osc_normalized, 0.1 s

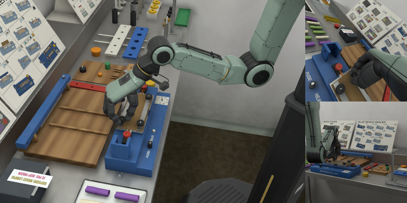R 287 455 99, 0 0 -100, 43 91 0, 14, tips 19 37 149, 30 70 149, 8 70 150, -14 52 67. Base. Camera -379 912 855, 57 -50 -65, -63 -77 4

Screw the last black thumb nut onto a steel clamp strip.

[-0.008, 0.074, 0.003, 0.000, 0.000, 0.000, 0.98, -0.008, -0.051, 0.014, 0.005, 0.021, 0.009, 0.001, 0.019, 0.009, 0.000, 0.000, 0.000, 0.000, 0.000, 0.000]
